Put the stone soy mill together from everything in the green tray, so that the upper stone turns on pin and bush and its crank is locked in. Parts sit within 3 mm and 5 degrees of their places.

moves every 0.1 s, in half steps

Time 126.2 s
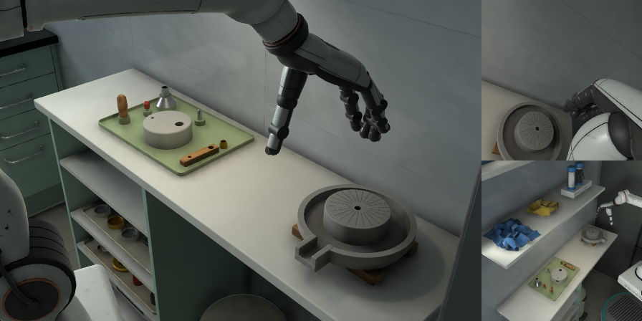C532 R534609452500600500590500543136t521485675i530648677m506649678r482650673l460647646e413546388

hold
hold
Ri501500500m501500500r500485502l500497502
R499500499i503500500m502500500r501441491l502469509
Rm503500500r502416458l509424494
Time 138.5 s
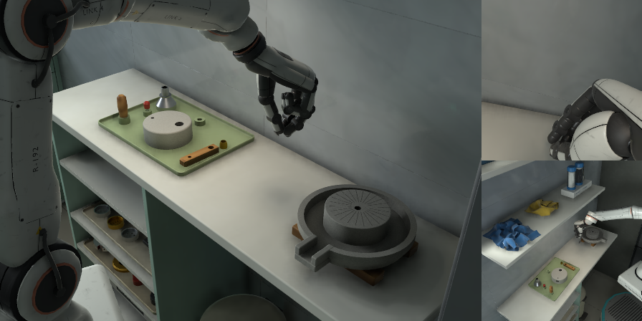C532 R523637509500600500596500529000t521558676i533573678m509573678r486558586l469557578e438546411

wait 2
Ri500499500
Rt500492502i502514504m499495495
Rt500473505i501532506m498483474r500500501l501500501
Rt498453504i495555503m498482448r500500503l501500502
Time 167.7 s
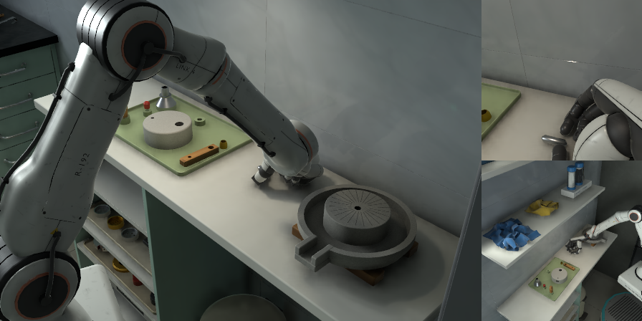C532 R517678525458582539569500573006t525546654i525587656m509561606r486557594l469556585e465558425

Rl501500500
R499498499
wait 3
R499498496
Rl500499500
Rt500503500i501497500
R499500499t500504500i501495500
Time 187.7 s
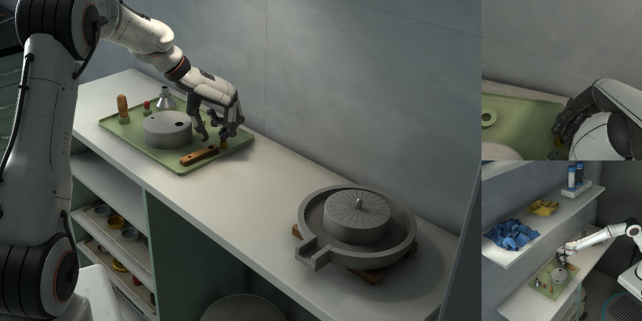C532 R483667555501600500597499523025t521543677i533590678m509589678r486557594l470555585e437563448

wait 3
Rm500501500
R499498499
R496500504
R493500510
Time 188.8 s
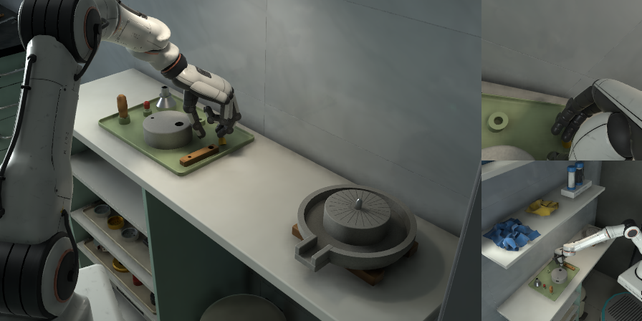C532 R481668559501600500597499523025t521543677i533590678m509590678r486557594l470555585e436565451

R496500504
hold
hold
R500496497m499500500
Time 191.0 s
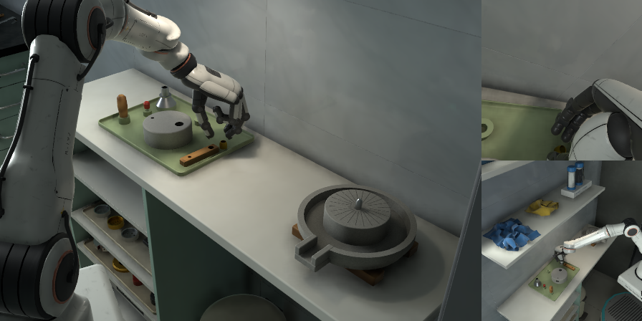C532 R486666558500600500597500523025t521543677i533590678m509590678r486557594l470555585e438564450

R497472497
R493470493
R486478488
R481490482499500501500
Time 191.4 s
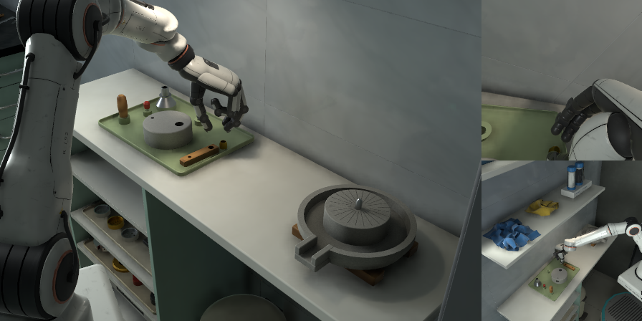C532 R485661557500600500597500523025t521543677i533590678m509590678r486557594l470555585e437562448

R486506485
R493518490
R497522494
R499516499
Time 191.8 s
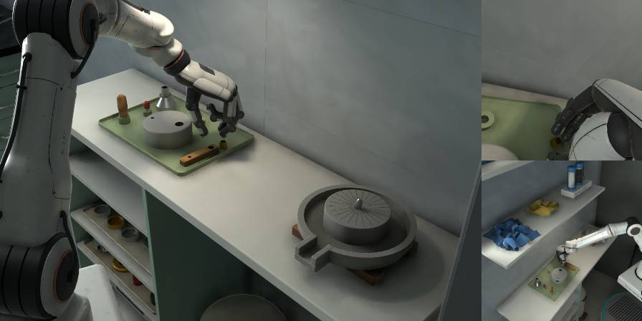C532 R483664555500600500597500523025t521543677i533590678m509589678r486557594l470555585e437562447

R500508500
hold
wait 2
R500498497
R500502497
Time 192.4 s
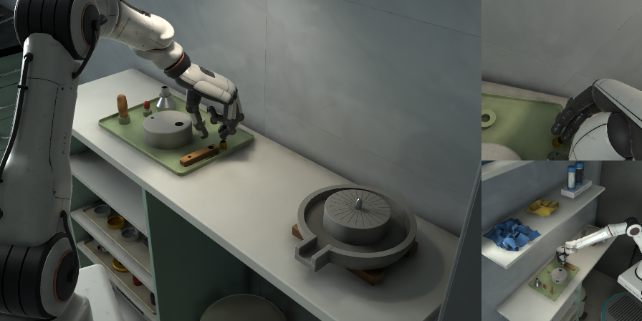C532 R483666555500600500597500523025t521543677i533590678m509589678r486557594l470555585e437562448

R500504497
R500504497501500499500
R500504497
R499504496
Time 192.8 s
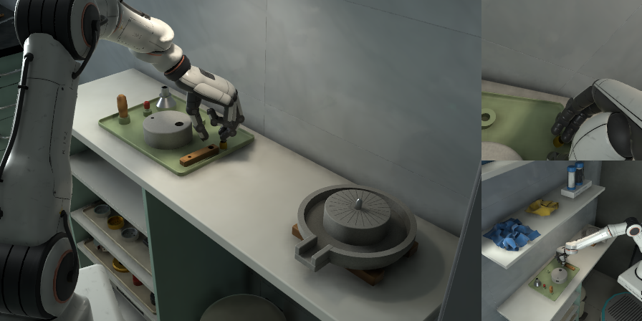C532 R483667555500600500597500523025t521543677i533590678m509589678r486557594l470555585e437562448

R497506497
R499506499
R500498497m500501500
hold
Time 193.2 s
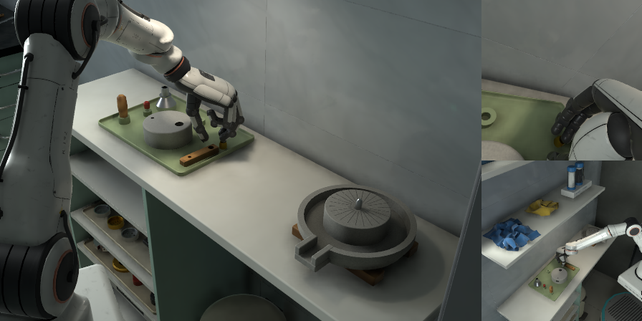C532 R483667555501600500597499523024t521543677i533590678m509589678r486557594l470555585e437562448

hold
R499498499
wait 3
R498500504
R497500511
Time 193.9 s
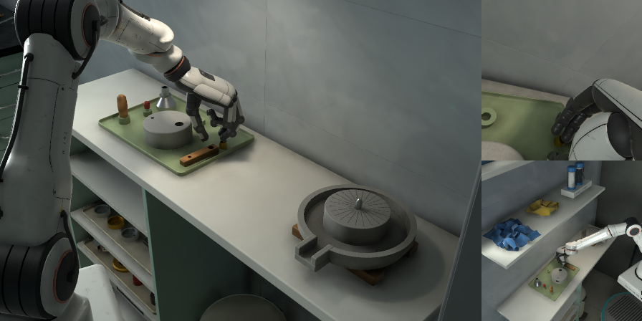C532 R483667555500600500597500523025t521543677i533590678m509590678r486557594l470555585e437563448

R494502517
R492500521
R492502518
R494502517
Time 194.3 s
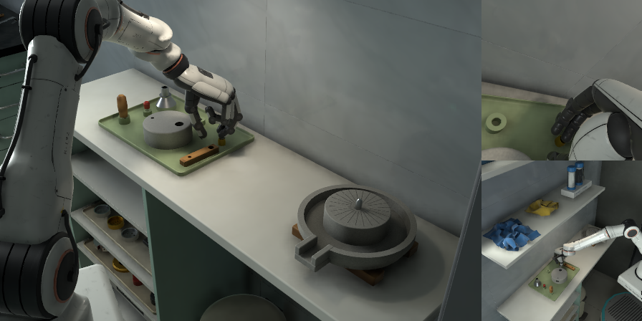C532 R482668560500600500597500523025t521543677i533590678m509590678r486557594l470555585e436565452

R497502511
hold
hold
R500492497
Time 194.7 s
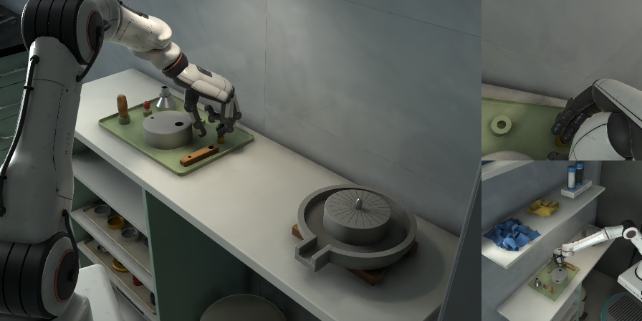C532 R481668561501600500597499523025t521543677i533590678m509589677r486557594l470555585e436566453

R500484497
R502476496
R506474495
R519480491
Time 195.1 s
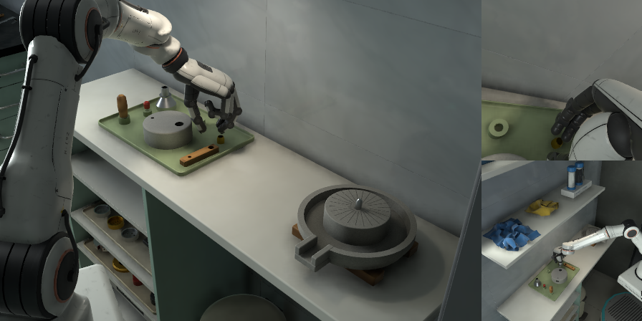C532 R481665561500600500597500523025t521543677i533590678m509590678r486557594l470555585e436565452

R529492487
R526506490
R517514492
R507516493
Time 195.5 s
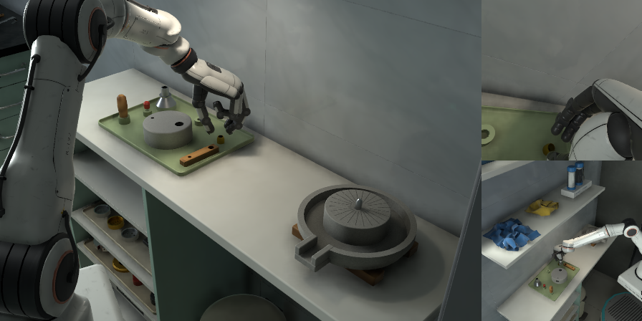C532 R487665559500600500597500523025t521543677i533590678m509590678r486557594l470555585e438565451

R502514496
R499508499
R499502499
hold
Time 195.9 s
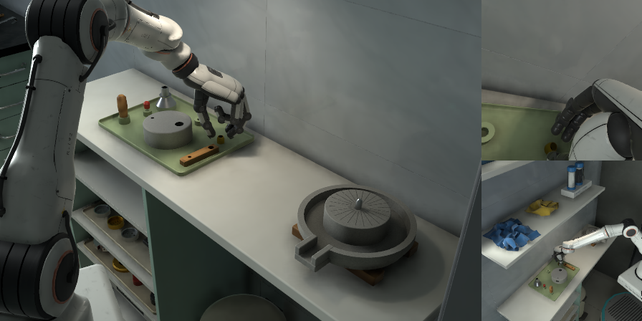C532 R487667559500600500597500523025t521543677i533590678m509590678r486557594l470555585e439565452

hold
R500498497
R500502497
R497504497500498500500
R497504497
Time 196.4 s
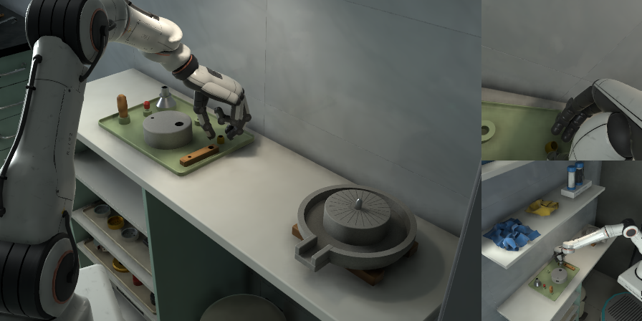C532 R487668559500600500597500524025t521543677i533590678m509590678r486557594l470555585e439565452

R499502499
R499504499
R499506499
R500508497
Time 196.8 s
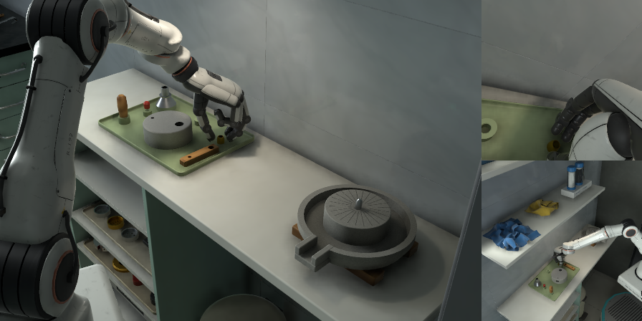C532 R487670559500600500597500524025t521543677i533590678m509590678r486557594l470555585e439566452

R500506497
R500506497
R500506497
R500508497
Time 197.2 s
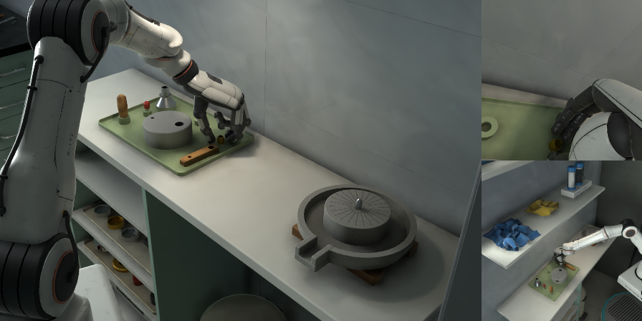C532 R487671559500600500597500524025t521543677i533590678m509590678r486557594l470555585e439566453

R500498497
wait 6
Rt500503500i500497500m500497500
Rt500505500i500495500m500495500
R499500499t500505500i500495500m500495500
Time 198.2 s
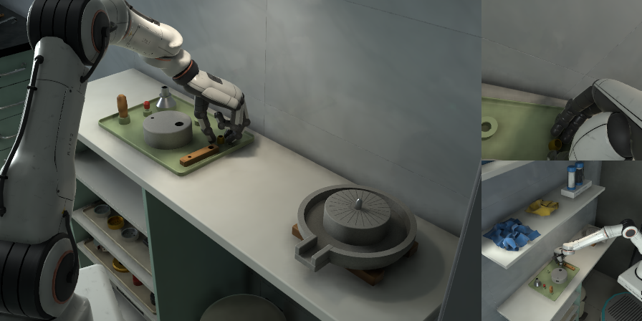C532 R487671559500600500597500524018t521546677i533586678m509586678r486557594l470555585e439566453

Rt500505500i500495500m500495500
Rt500505500i500495500m500495500
Rt500505500i500495500m500495500
R500500497t500501500i500499500m500495500
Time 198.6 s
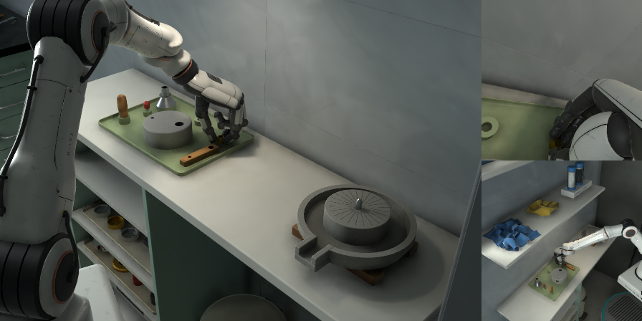C532 R487671559500600500597500524011t521549677i534582679m509581678r486557594l470555585e439566453

Rt500503499i500498499m500499499
R500498497t500505498i500497499m500499499r500500498l500501498
R500490497m500500499r500500496l500501497
R500478497r500500496l500500497
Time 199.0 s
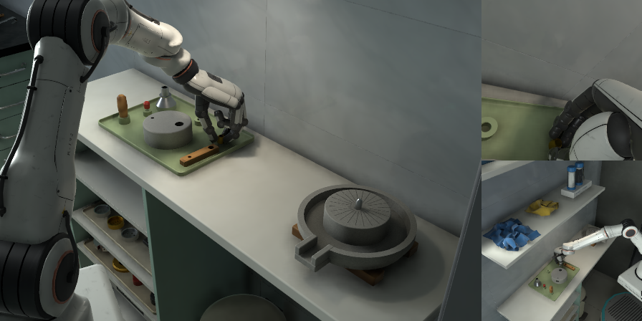C532 R487670559500600500597500524010t521550677i534582679m509581678r486557591l470556582e439566452

R502460496t501504499i499497499r500501496l500500497
R505450490
R515450475
R530454456
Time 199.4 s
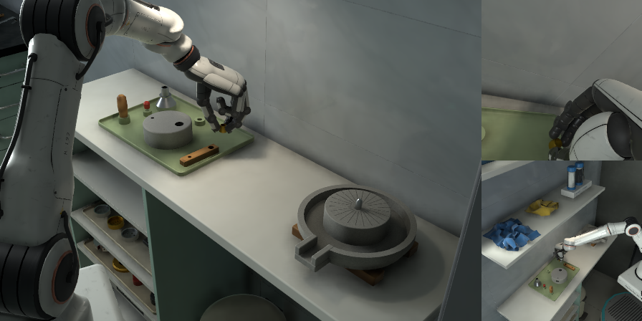C532 R489661556501600500597499524010t521550677i534582679m509581678r486558588l469556580e439562448

R546456435
R556460423499502501500
R559464417
R561468413
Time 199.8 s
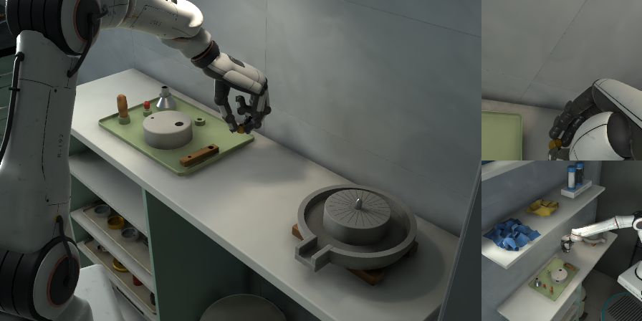C532 R502653539500600500597500523010t521550677i534582679m509581678r486558588l469556580e440555435

R561470410500502500500
R562472412
R562476412499502499500
R564478410
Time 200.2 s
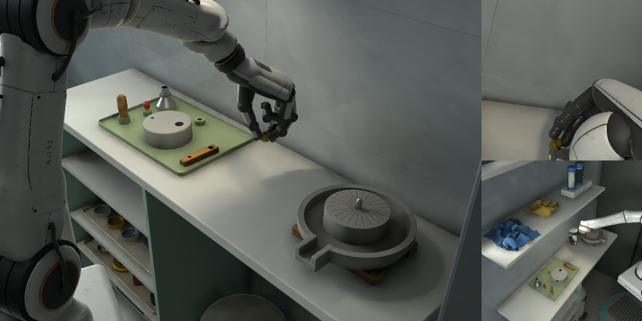C532 R514648522500600501597500522010t521550677i534582679m509581678r486558588l469556580e441549421

R564478410
R565478409499502499500
R562482409
R564484407
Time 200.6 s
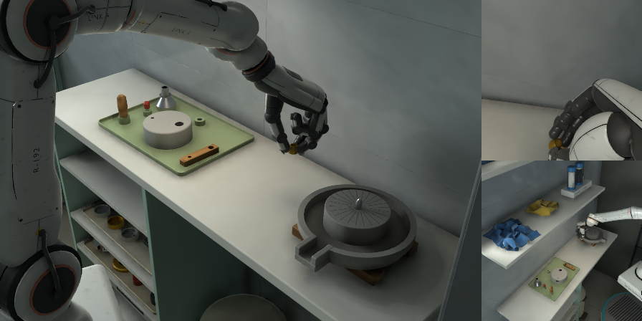C532 R530643501500600500598500522010t521550677i534582679m509581678r486558588l469556580e439547411

R564484410499502499500
R564484410
R564488407499502499500
R562490409
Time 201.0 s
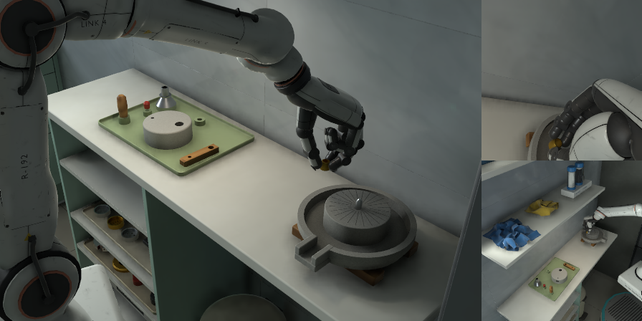C532 R544641481500600500598500521010t521550677i534582679m509581678r486558588l469556580e438546405

R559494417
R553496425499502499500
R542502439
R530506456
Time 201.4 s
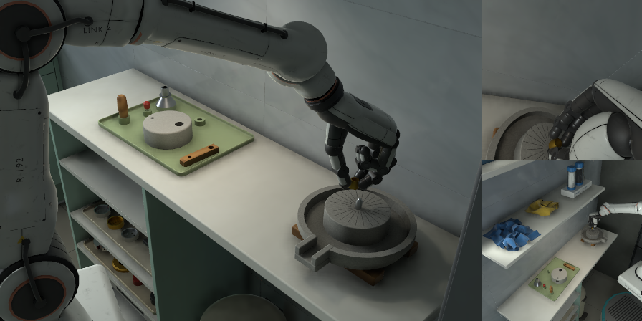C532 R555641466500600500598500520010t521550677i534582679m509581678r486558588l469556580e439545403

R515512475
R506514489
R500510497
hold
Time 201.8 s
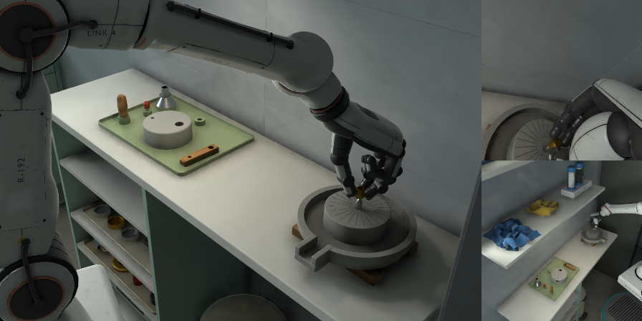C532 R556644464500600500598500520010t521550677i534582679m509581678r486558588l469556580e441546403

R499498499
hold
hold
R499500499
R500502500
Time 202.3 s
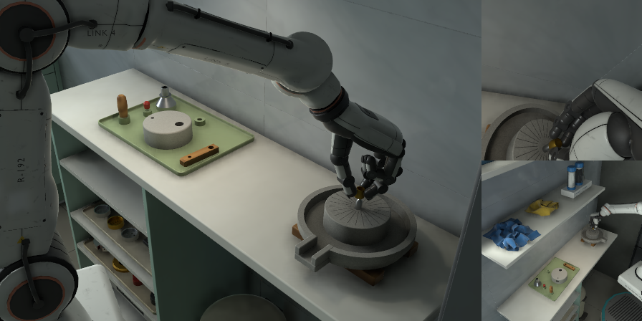C532 R556644464500600500598500520010t521550677i534582679m509581678r486558588l469556580e440546403

R500504500
R500504500
R500506500
R499508499
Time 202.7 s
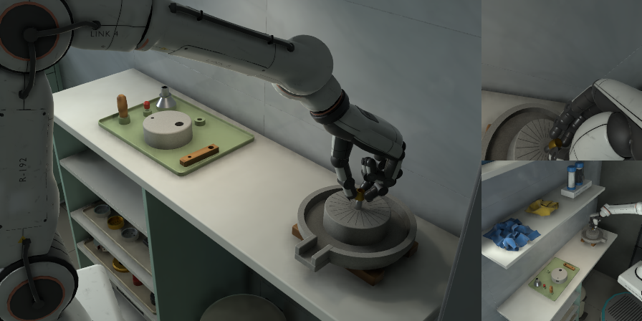C532 R557645464500600500598500520010t521550677i534582679m509581678r486558588l469556580e441546403

R499510499
R499510499501500499500
R499510499
R499508499
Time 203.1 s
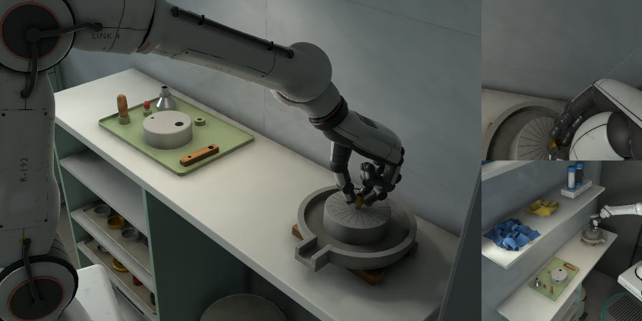C532 R556648465501600500598499520010t521550677i534582679m509581678r486558588l469556580e442546404

R499508499
R499510499
R499510499
R500510497
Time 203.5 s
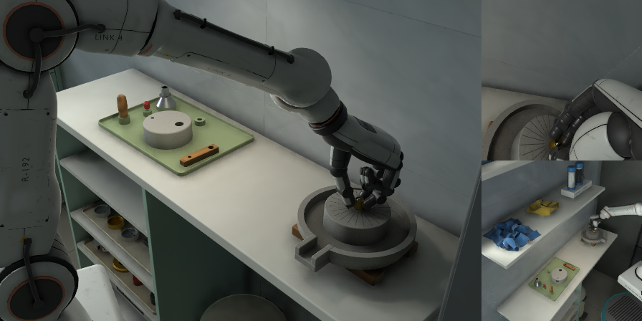C532 R556650465501600500598499520010t521550677i534582679m509581678r486558588l469556580e443546404

R500510497
R499508499
R499498499
hold
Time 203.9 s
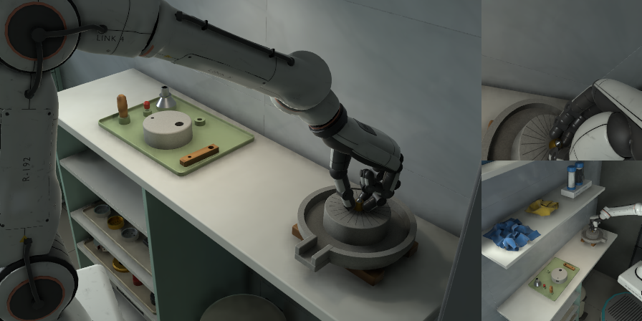C532 R557651465501600500598499520010t521550677i534582678m509581678r486558588l469556580e443546404

hold
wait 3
Rt502504499r500500499l501501499
Rt501502500i500498500
Rt499500500i500501500r500500501l500500501
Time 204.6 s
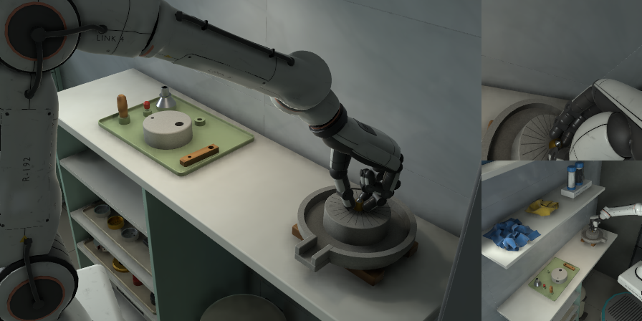C532 R557651465501600500598499520010t521550677i534582679m509581678r486558588l470557579e443546404

Rt500499500m500501500r500500501l500499501
Rt500498500i500502500m500502500
Rt500498500i500502500m500503500
Rt500496500i500504500m500504500
Rt500493499i500506499m500507500r500500502l500500502
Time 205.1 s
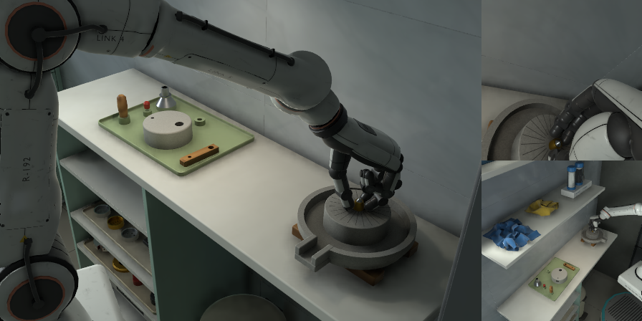C532 R557651465501600500598499520017t520546677i534586679m509584678r486558589l469556580e443546404

Rt501493499r500500503
Rt501496500l500500502
Rt501500500r500500503l501500502
Rt500502500i499500500l501500502
Rt500502500r500499502
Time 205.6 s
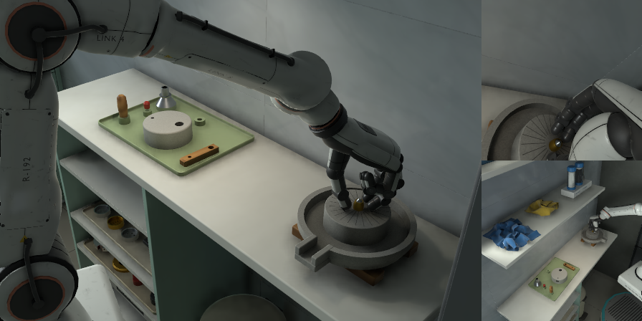C532 R557651465501600500598499520026t521542676i534590678m509589678r486558593l470556584e443546404

R499490499
R499480499t500499500i500502500m500502500
R494470503t500493500i500508500m500508500
R487466509t500487500i500513500m500513500
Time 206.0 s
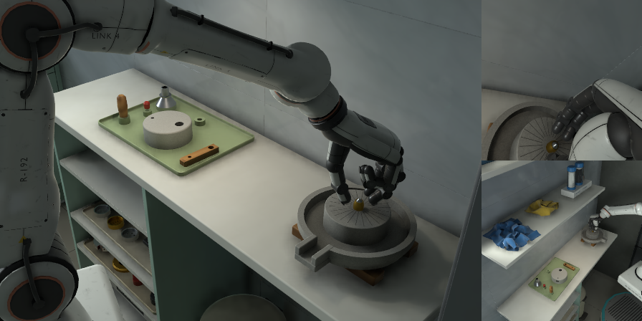C532 R556647465501600500598499520034t521539676i533595678m509594678r486557594l470556584e442546404

R472464523500498500500t500483500i500516500m500517500
R456468541500496500500t500482500i500517500m500517500
R440476556499494501500t500482500i500517500m500517500
R428482567499490501500t500482500i500517500m500517500
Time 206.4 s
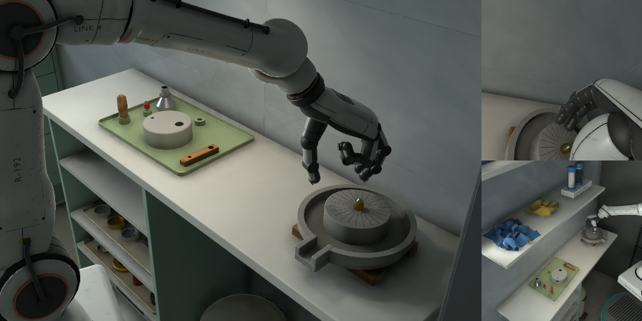C532 R546641475501600500597499523078t521517676i533616678m509616678r486557594l470556584e437545402

R421486574501486501500t500483500i500517500m500517500
R420490575501486501500t500483500i500517500m500517500
R420494575500486503500t500483500i500517500m500517500
R420498575500486503500t501485500i500513501m500517500
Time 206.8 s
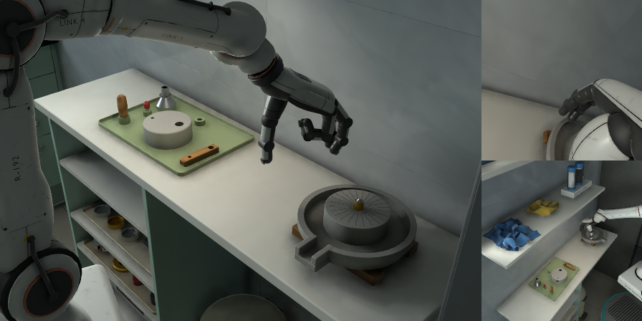C532 R528639492502600499594499533123t521494677i534640678m509639678r486557594l470556584e433545401

R420500575501486504500t500487499i500508500m500513500
R418502577503486503500i500505500
R420502575501486501500i500505499m500503500
R420502575500486503500
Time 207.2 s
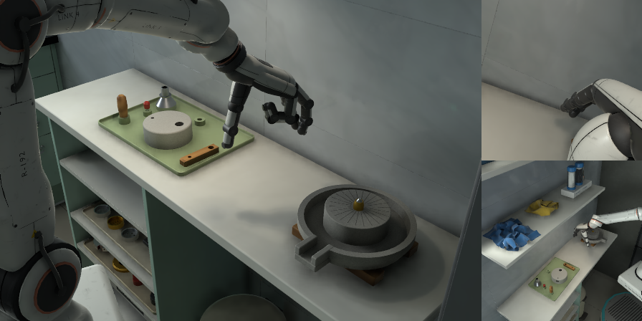C532 R511639508502600499591499542136t521484675i534648677m509649678r486557594l470556584e433545404

R420504575501486504500
R420506575503486503500
R421506574501486501500
R423508572501486501500
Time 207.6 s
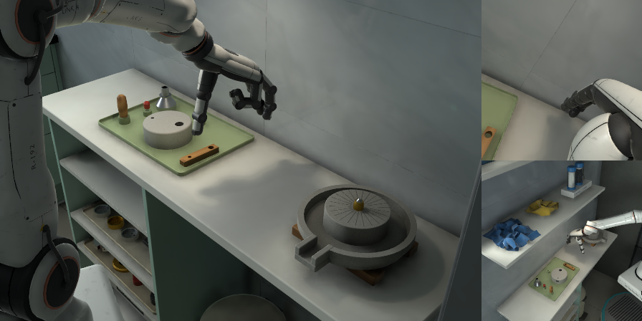C532 R493641525501600499586499551136t521484675i534649677m509649678r486557594l470556584e434546410

R423510575503486503500
R421512574503486503500
R421512574501486501500
R423514572501486501500
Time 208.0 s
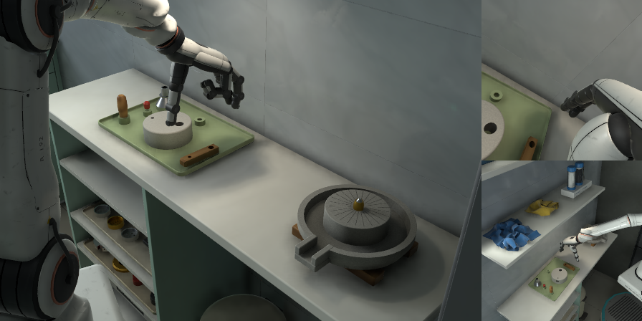C532 R476643542501600499580500560136t521484675i534649677m509649678r486557594l470556584e433548420

R423516572503488503500
R423520572503488503500
R426524570501488501500
R433528563501490501500
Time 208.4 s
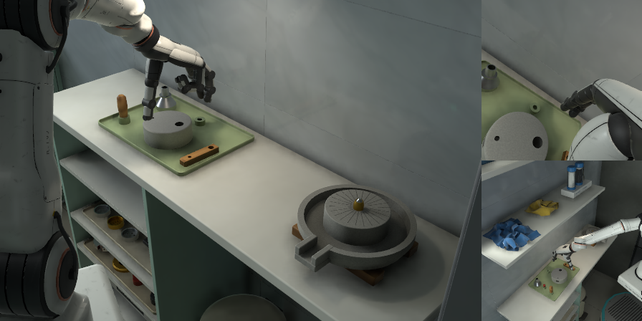C532 R459648558501600499575500566136t521484675i534649677m509649678r486557594l470556584e431553432

R446530551503492503500
R463534534
R481532518
R494526505
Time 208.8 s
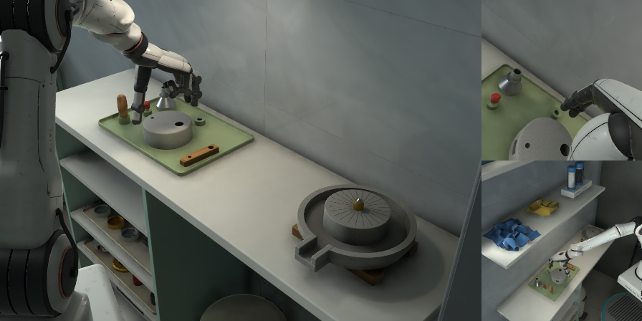C532 R452655565500600499573501568136t521484675i534649677m509649678r486557594l470556584e429557441

R500516500
hold
hold
R500498497
hold
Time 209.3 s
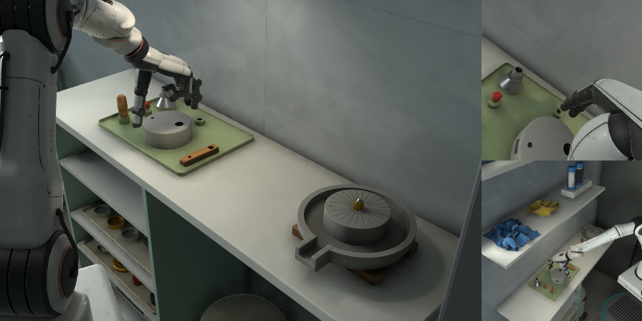C532 R452657565500600500573501568136t521484675i534649677m509649678r486557594l470556584e429557441

hold
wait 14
R501506499
R501516499
R500530497500500497500
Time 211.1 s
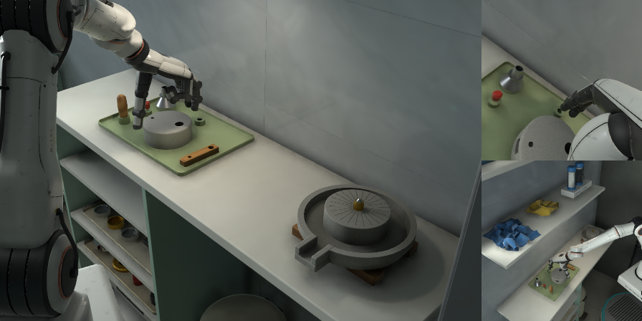C532 R452659565500600500573501568136t521484675i534649677m509649678r486557594l470556584e430558442

R500534497
R500530497
R502522496
R500510497
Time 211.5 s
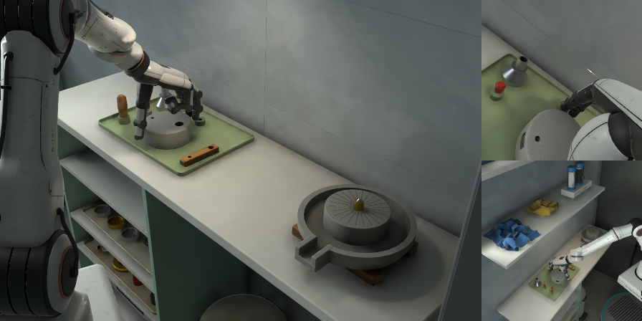C532 R453665565501600499573500568136t521484675i534649677m509649678r486557594l470556584e429559444

hold
hold
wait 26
Rt500508502i500494501m500498500
Rt500510502i500492501m500495500
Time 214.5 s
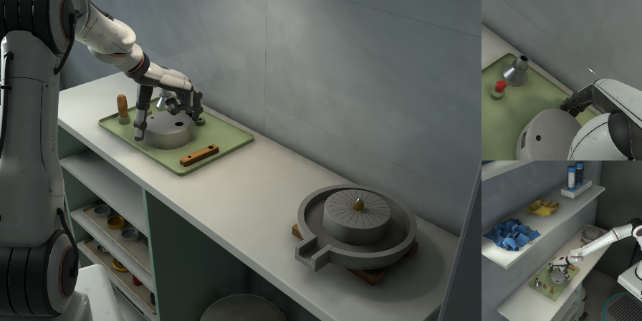C532 R453666565501600500573500568136t521484675i534649677m509649678r486557594l470556584e429559444

Rt500509501i500493501
Rt500505500i500495500m500495500
Rt500503500i500495500m500495500
Rt500505500i500495500m500495500
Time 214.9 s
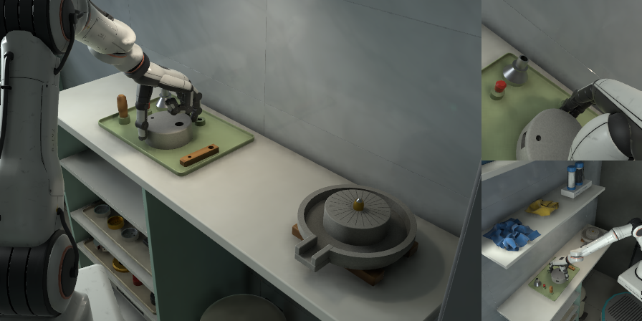C532 R453666565501600500573500568124t521495677i533639678m509643678r486557594l470556584e429559444

Ri500501500m500495500
Rt500499500i500501500m500495500
Rt500499500m500495500
Rt500506501i500496501m500499500
Rt500513501i500494501m500496500r500501496l500500497
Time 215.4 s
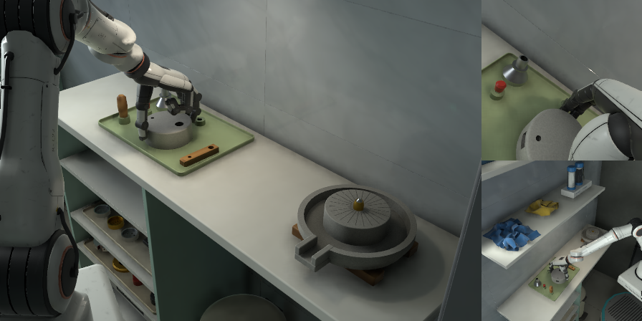C532 R453666565501600500573500568120t521497677i534638678m509638678r486557594l470556584e429559444

Rt500517501i500492501m500493500r500500496l501500496
Rr500500496l501501496
Ri499492501m500492500r500500496l501501496
Rr500500496
